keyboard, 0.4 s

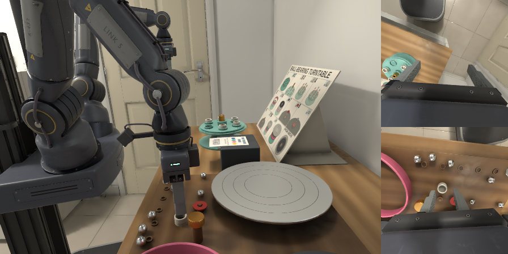R -45 273 422, 0 100 1, -9 -1 100, 41. L -106 62 1107, 0 100 0, -20 0 98, 110. Base. Camera 329, -2 28 96, 100 8 0

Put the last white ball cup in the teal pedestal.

R> a1 f3 s4
